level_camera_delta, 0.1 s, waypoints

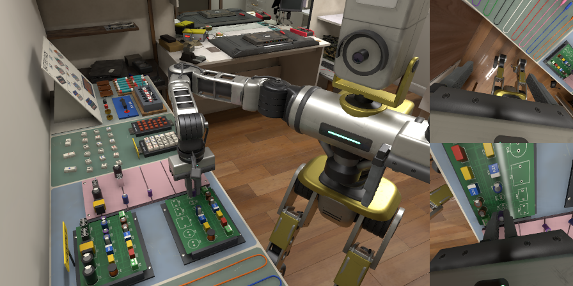R -58 589 616, 0 100 1, -92 0 -40, 11. L 265 312 274, 0 100 0, -75 0 66, 110. Base. Camera 639, 0 57 82, 100 0 0

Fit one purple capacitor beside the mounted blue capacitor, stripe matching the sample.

R506508474499500500489 L501501500500500500500 B501500500
